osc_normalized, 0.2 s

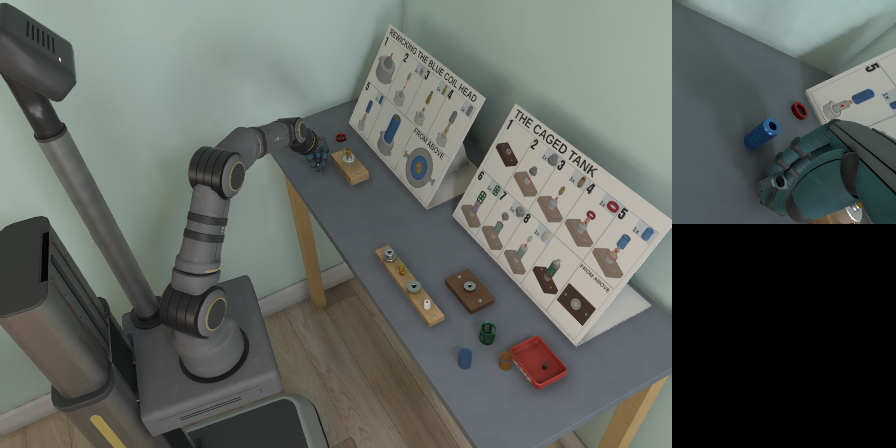R 433 439 842, 0 0 -100, 74 67 0, 8, tips 12 30 104, 20 51 106, 5 50 105. Base. Camera 192 -771 1852, 15 69 -71, 94 -32 -10

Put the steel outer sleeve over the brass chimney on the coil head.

[0.000, 0.001, 0.088, 0.000, 0.000, 0.000, 1.00, 0.000, 0.000, 0.000, 0.000, 0.000, 0.000, 0.000, 0.000, 0.000, 0.000, 0.000, 0.000]
